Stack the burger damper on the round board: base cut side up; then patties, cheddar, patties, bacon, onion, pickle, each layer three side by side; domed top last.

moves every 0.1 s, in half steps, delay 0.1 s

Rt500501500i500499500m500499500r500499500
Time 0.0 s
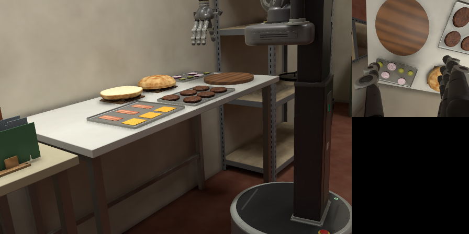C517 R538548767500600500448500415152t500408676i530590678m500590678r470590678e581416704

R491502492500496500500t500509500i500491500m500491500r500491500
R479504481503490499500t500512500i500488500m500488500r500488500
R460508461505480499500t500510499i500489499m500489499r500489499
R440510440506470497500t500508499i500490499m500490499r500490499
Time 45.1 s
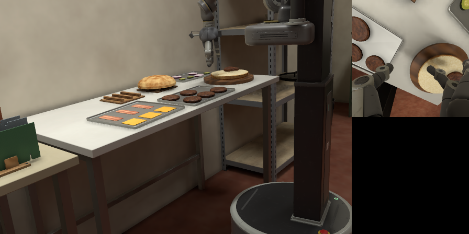C517 R537574730501600500523500597087t500443676i530624657m500554678r470623659e556422679

R428510401499528502500
R428510401499528502500
R428512404499528502500e480524417
R433516408499528502500
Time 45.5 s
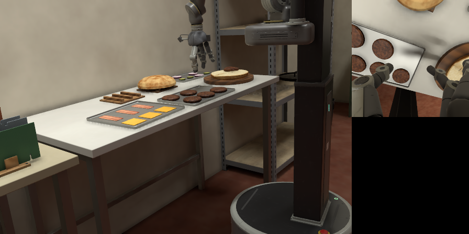C517 R521576708501600501544499590087t500443676i530624657m500554678r470623659e551425661

R441522418499524502500
R458528444499516502500
R477532468499508502500
R491520488
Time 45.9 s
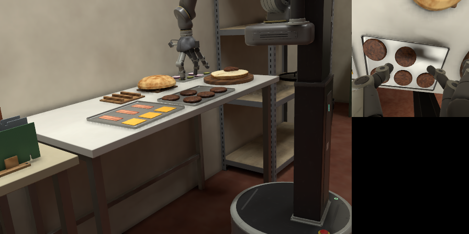C517 R508581691501600501560499580087t500443676i530624657m500554678r470623659e547432647

R499506497
R502498501500500500500
hold
hold
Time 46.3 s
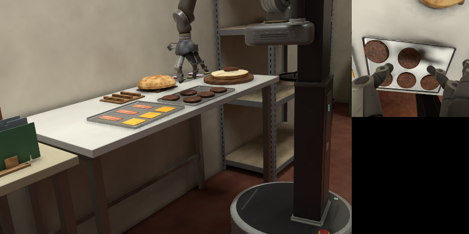C517 R507583689500600501561499580087t500443676i530624657m500554678r470623659e545434646

R500522500
R500546500497500501500
R498560499
R499564502
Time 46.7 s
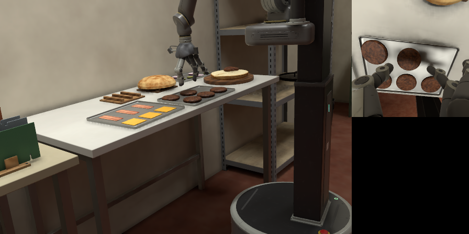C517 R507588689500600500561500580087t500443676i530624657m500554678r470623659e542437648

R500552500
R501532498
R501514498
hold
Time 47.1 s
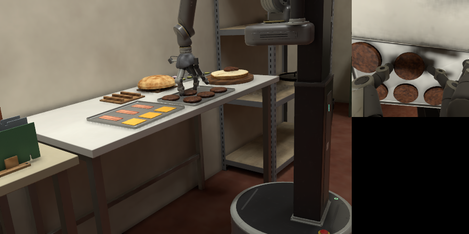C517 R507600689500600499561500580087t500443676i530624657m500554678r470623659e535443651

hold
Rt500504500m500496500r500502498
Rt500505500m500495500
Rt500505500
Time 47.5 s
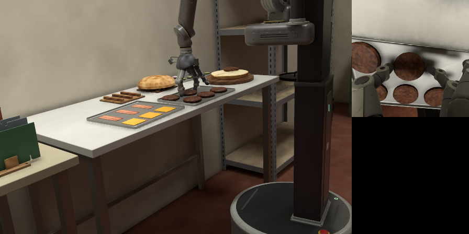C517 R507600689500600500561500580086t500445676i530624657m500554678r470622659e534444651

Rt500505500m500495500
Rt500505500m500495500
Rt500505498m500495500
Rt500505497m500495499
Rt500505495m500495498
